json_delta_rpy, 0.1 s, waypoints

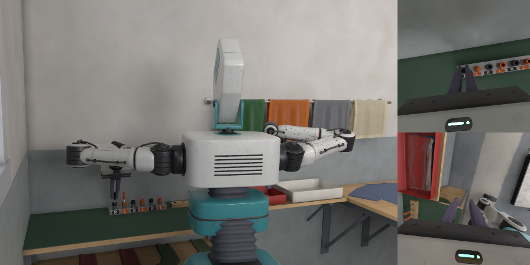R 327 -269 171, 14 -2 -99, -97 -22 -13, 34. L 536 404 85, 37 5 -93, 13 -99 0, 10. Base. Camera -1198 391 609, 97 -22 -13, -22 -98 2

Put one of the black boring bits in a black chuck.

{"right": {"position": {"x": -0.4, "y": -0.6, "z": 0.0}, "rotation": {"roll": 0.0, "pitch": 0.0, "yaw": 0.3}}, "left": {"position": {"x": -0.2, "y": 0.1, "z": -3.4}, "rotation": {"roll": 0.2, "pitch": 0.0, "yaw": 0.5}, "grip": 0.00}}
